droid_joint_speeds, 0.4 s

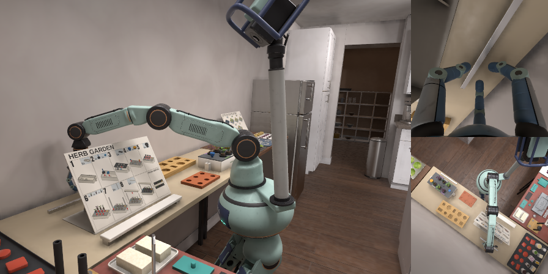R joints 14 59 41 2 72 31, 654 -166 61, 0 0 -100, 70 -71 0, 38, tips 0 -27 147, 23 14 147, -23 14 147. Torso joints 275. Base. Camera 411 1024 517, -25 -95 -19, -97 24 3

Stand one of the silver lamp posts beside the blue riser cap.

[0.01, 0.05, -0.01, 0.00, -0.03, -0.03, 0.73, 0.000, 0.000, 0.000, 0.000, 0.000, 0.000, 0.000, 0.000, 0.000, 0.000, 0.000, 0.000, 0.000]
